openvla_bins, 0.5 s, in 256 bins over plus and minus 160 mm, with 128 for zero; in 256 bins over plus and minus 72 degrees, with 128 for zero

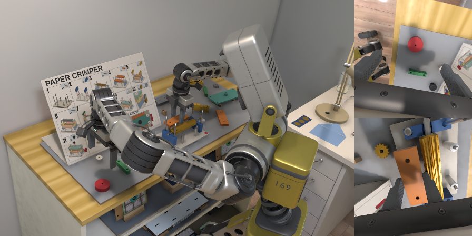R 1 -1 1660, -11 82 56, 69 47 -55, 36. L -240 116 1294, -11 82 56, -67 -48 57, 110. Base. Camera 1016, 10 -82 -56

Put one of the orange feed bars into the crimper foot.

128 129 129 128 128 128 106 128 128 128 128 128 128 255 128 128 128
